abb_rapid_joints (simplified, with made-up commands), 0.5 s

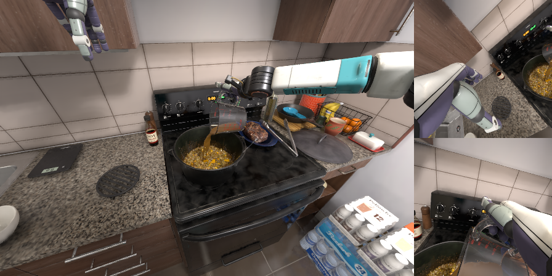R joints 115 58 -123 100 46 -32 98, 657 -262 1230, 40 38 -83, 90 -32 29, 0, tips 54 100 78, 21 32 65, 5 27 57, -11 25 49, -27 33 63. L joints 102 26 -54 95 67 -114 56, 516 82 1444, 0 0 -100, -100 0 0, 93, tips 15 10 122, 21 -103 119, 4 -105 123, -13 -106 119, -28 -102 98. Torso joints 551. Camera 115 -27 1476, 76 -25 -60, -31 -95 0
T_ROB_R: MoveAbsJ [115.4,58.3,-122.7,99.8,46.2,-31.6,98.0], v10, fine, tool0;
T_ROB_R: g_MoveTo 0.0;
T_ROB_R: Set_thumb [54.1,100.3,78.0];
T_ROB_R: Set_index [21.3,31.8,64.9];
T_ROB_R: Set_middle [5.2,27.2,57.0];
T_ROB_R: Set_ring [-11.0,24.6,49.3];
T_ROB_R: Set_little [-26.7,32.5,62.6];
T_ROB_L: MoveAbsJ [101.9,26.2,-53.5,94.9,67.0,-114.5,56.4], v10, fine, tool0;
T_ROB_L: g_MoveTo 93.1;
T_ROB_L: Set_thumb [15.0,9.7,122.0];
T_ROB_L: Set_index [21.2,-103.4,119.1];
T_ROB_L: Set_middle [4.0,-104.9,122.9];
T_ROB_L: Set_ring [-12.5,-105.6,119.4];
T_ROB_L: Set_little [-28.4,-101.5,98.4];
Set_torso [551.2];

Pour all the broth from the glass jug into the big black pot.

T_ROB_R: MoveAbsJ [117.2,53.8,-123.3,99.5,48.6,-37.8,91.0], v40, fine, tool0;
T_ROB_R: Set_thumb [64.5,95.7,79.6];
T_ROB_R: Set_index [22.3,33.0,59.3];
T_ROB_R: Set_middle [5.2,30.1,53.7];
T_ROB_R: Set_ring [-11.2,27.2,47.7];
T_ROB_R: Set_little [-26.7,32.6,59.7];
T_ROB_L: MoveAbsJ [101.9,26.2,-53.5,95.0,67.1,-114.5,56.4], v10, fine, tool0;
